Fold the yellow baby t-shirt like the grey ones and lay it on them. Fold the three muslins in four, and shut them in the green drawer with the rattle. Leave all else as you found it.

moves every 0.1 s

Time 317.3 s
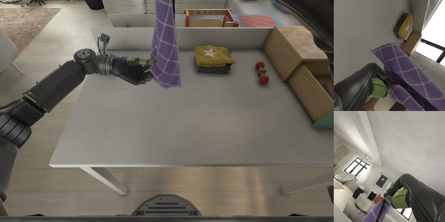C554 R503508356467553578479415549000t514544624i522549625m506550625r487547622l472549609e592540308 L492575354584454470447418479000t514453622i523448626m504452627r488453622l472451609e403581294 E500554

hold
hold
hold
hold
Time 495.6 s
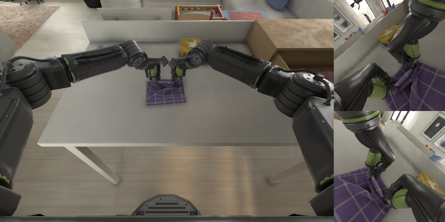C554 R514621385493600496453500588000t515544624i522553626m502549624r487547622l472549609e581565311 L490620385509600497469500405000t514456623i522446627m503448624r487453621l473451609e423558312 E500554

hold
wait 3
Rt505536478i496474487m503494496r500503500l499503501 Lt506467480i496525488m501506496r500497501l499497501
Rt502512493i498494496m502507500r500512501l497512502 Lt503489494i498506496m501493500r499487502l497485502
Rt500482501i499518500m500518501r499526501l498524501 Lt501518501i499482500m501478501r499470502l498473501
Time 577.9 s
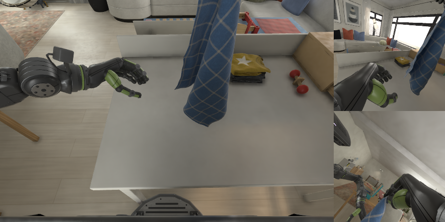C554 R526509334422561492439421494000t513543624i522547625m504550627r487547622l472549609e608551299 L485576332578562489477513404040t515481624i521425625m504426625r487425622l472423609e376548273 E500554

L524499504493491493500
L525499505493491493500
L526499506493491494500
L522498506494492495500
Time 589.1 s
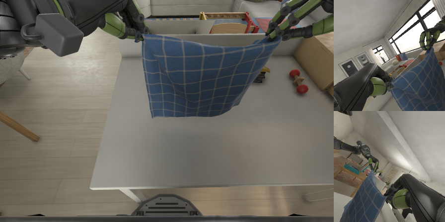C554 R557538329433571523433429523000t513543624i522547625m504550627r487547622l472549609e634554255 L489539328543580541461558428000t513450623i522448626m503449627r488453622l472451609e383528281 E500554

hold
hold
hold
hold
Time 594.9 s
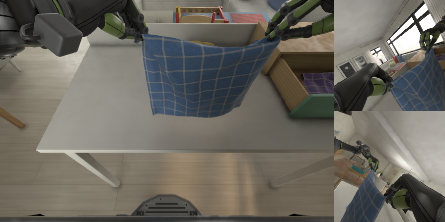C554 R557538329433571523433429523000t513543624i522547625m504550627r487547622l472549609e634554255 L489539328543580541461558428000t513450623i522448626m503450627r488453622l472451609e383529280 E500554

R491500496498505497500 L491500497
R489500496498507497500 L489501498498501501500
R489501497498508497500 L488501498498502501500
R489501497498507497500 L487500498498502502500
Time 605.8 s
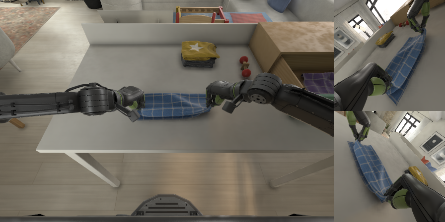C554 R545617346494600508441490580000t513543624i522548625m504550627r487547622l472549609e622572276 L476617341507599512453514413000t514447622i523446627m503451626r488453622l472451609e389557290 E500554

hold
R501495501 L501495501
R501490503 L501490504
R502485505501500501500 L502485507
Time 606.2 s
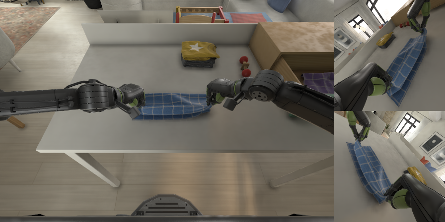C554 R545616347494599508441490580000t513543624i522548625m504550627r487547622l472549609e622571277 L476615342507599512453514413000t514447622i523446627m503451626r488453622l472451609e389556291 E500554

R502482507 L502482509
R502481509 L502481510
R501482510 L501481511e502488504
R501483511501501500500 L500482512501500499500e501486503
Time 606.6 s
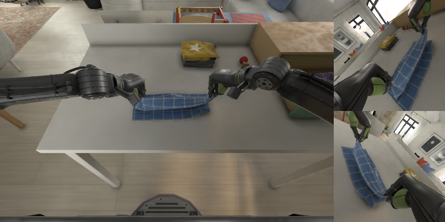C554 R546608352493599509442489580000t513543624i522548625m504550627r487547622l472549609e622569279 L477607348507599512453514413000t514447622i523446627m503451626r488453622l472451609e390552292 E500554

R500484512501501501500 L499484513e502488503
R499484512501500501500 L498485513500501499500e502494502
R499483514 L498483515501501499500e501493502
R498484515501500500500 L497485516
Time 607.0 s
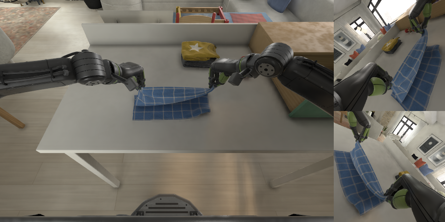C554 R546601358492599510442487580000t513543624i522548625m504550627r487547622l472549609e620567282 L477600354509599513452516414000t514447622i523446627m503451626r488453622l472451609e391548293 E500554

R497485516502500501500 L497485516501501499500
R497486518 L497486517
R497488518 L496488518501500499500
R497490518501500501500 L495491518501500499500
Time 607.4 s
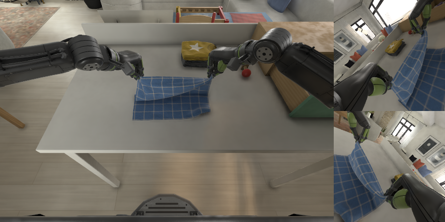C554 R545596365491599512442485580000t513543624i522548625m504550627r487547622l472549609e616566287 L475595361510598514452517414000t514447622i523446627m503451626r488453622l472451609e392545294 E500554

R497494518502500501500 L496493518501501498500
R497496519 L496496518
R497498519502500501500 L496498519501501499500
R497499520 L496499520501501499500
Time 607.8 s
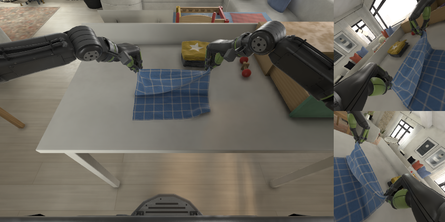C554 R543595375489598514442482580000t513543624i522548625m504550627r487547622l472549609e612566292 L474594371513598515451519415000t514447622i523446627m503451626r488453622l472451609e394545296 E500554

R497500520502501501500 L496499521501501498500e507499506
R497499520 L496499521
R497499519502500501500 L496499520501500498500
R497499518 L496500518501501498500
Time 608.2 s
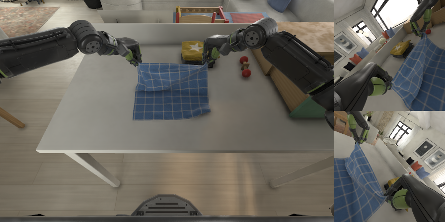C554 R542595384488598516443479579000t513543624i522548625m504550627r487547622l472549609e606567296 L472594380516598515450521416000t514447622i523446627m503451626r488453622l472451609e397546299 E500554

R497501517502500501500 L496501517
R497506517 L496506517501501499500
R497512516e487502508 L497512516
R498516512501500501500 L497516512501500499500
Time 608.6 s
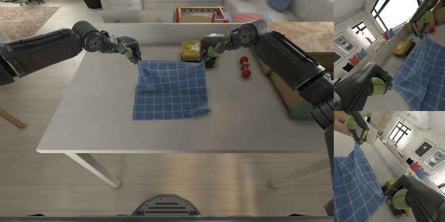C554 R540599392487598518443478579000t513543624i522548625m504550627r487547622l472549609e601568300 L471598388517597515449522417000t514447622i523446626m503451626r488453622l472451609e401549301 E500554

R499517507 L498517507501500499500
R500519497501501500500 L499518497
R501517489 L501517488
R502511483500500499500 L502512483
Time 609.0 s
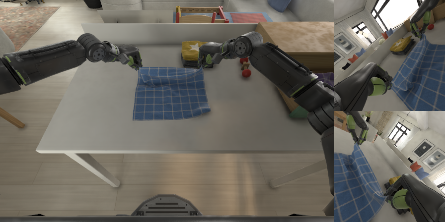C554 R540607390487597519443477579000t513543624i522548625m504550627r487547622l472549609e601572299 L471606386518597516450523417000t514447622i523446626m503451626r488453622l472451609e401553301 E500554

R502504481 L502504481500499501500e494498496
R503499480499500499500 L503499480e493495495
R503498479498500499500 L503497479499499502500
R503496478 L504496477
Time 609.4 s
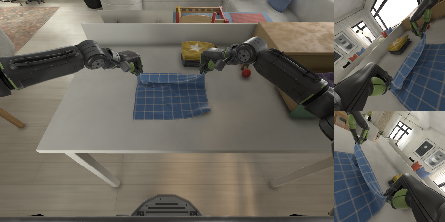C554 R542607382488598517443479579000t513543624i522548625m504550627r487547622l472549609e606572295 L472606378515598516450521416000t514447622i523446627m503451626r488453622l472451609e397552299 E500554

R503497478498500499500 L504496477499499501500
R504497478 L504498477499499501500
R503498478498500499500 L503499477499499502500
R503500478 L504500477
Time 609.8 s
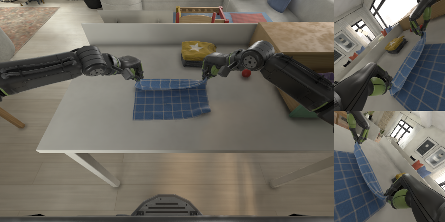C554 R543607373489598515443481580000t513543624i522548625m504550627r487547622l472549609e611572290 L473606369513598515451520415000t514447622i523446627m503451626r488453622l472451609e394552296 E500554

R504501479499500499500 L504501478499499501500
R504502479498500498500e510496491 L504503479499499502500
R503503479e510496491 L504503479e499499497
R503504479498500499500 L503504479499499502500
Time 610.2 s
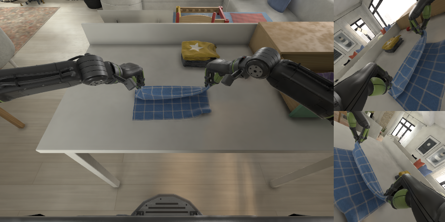C554 R545608363491599513442484580000t513543624i522548625m504550627r487547622l472549609e616571285 L475607359511598514452518414000t514447622i523446627m503451626r488453622l472451609e392552294 E500554

R503504479 L503504479
R502505480499500499500 L503506479499499501500
R502506480499500499500 L503507479499499501500
R502508480498500499500 L503508480499500502500
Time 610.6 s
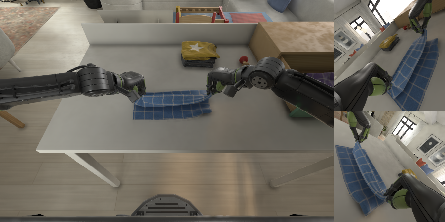C554 R545610356492599512442486580000t513543624i522548625m504550627r487547622l472549609e620571280 L476610352509599513453516413000t514447622i523446627m503451626r488453622l472451609e391554293 E500554

R503510481498500499500 L503509481499500502500
R503511482 L502511481499499501500
R502511483499500499500 L502511483
R501509486499500499500 L501509486500499501500
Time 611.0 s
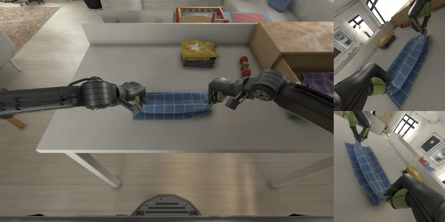C554 R547616348493599509442488581000t513543624i522548625m504550627r487547622l472549609e622571276 L478615344507599512453514413000t514447622i523445627m503451626r488453622l472451609e390558292 E500554

R501507490499500499500 L501507490
hold
R500501498 L500500498
hold
